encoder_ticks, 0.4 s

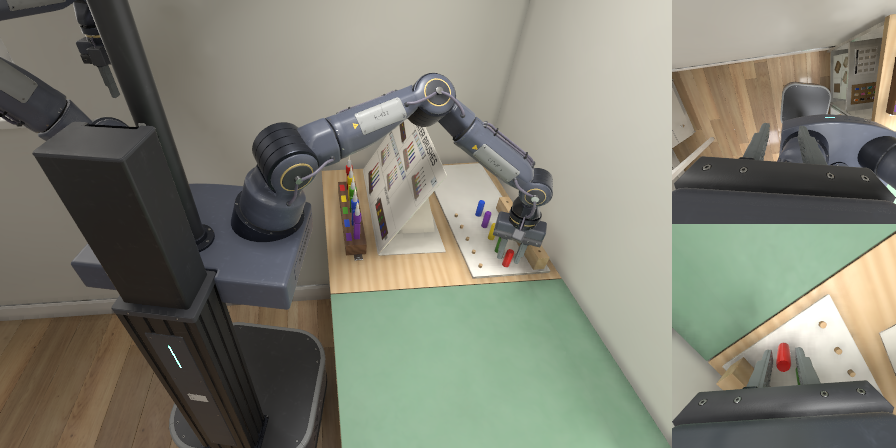R joints 53 65 -58 60 56 58 93, 180 -741 45, 0 0 -100, 28 96 0, 32. L joints -17 -21 1 121 -18 87 20, 236 234 423, 0 0 -100, 0 -100 0, 40. Torso joints 589. Base. Camera -591 -410 806, 73 12 -67, 15 -99 -2
2654,2783,1391,2735,2686,2710,3103,32,1859,1806,2062,3427,1839,3035,2275,40,589,0,0,2048

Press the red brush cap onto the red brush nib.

2654,2785,1392,2734,2687,2708,3103,0,1859,1806,2062,3427,1839,3034,2275,40,589,0,0,2048
